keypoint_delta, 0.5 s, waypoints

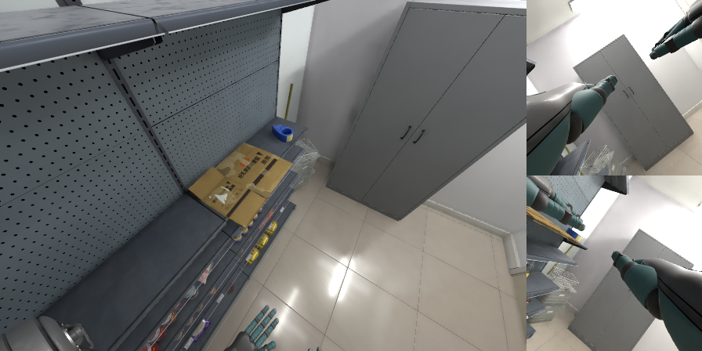R 124 776 -117, 20 80 57, 25 -60 76, 28, tips 55 104 74, 26 141 101, 5 154 102, -17 145 98. L -12 771 -20, 45 78 43, -57 62 -54, 28, tips 56 -104 74, 27 -140 101, 5 -154 102, -17 -142 101. Base. Head 31 49. Camera 1921, 0 76 65, 100 0 0

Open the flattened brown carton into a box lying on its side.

R501499500498504497500498504t500500500i500503496m500500500r500500500 L500500500t500500500i500498497m500501500r500497496 B561496606
